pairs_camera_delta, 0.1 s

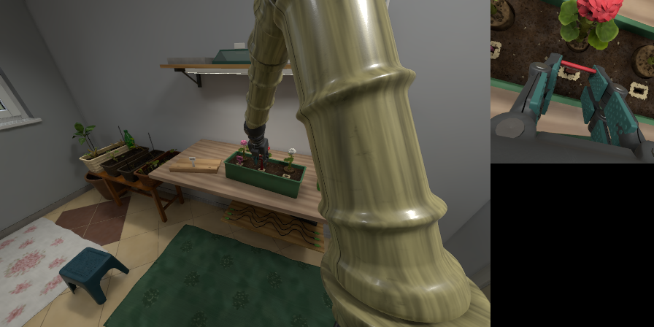R 81 -18 835, 19 56 81, 90 23 -37, 37. Base. Head -28 31. Camera 578, 0 -86 -52

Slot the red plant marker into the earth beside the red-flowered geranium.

position x=-1 y=+7 z=+4 rotation rx=-0.5 ry=-0.2 rz=+0.2 grip=-5 | base forward=+0 left=+0 turn_left=+0.0 | head pan=+0.2 tilt=+0.0
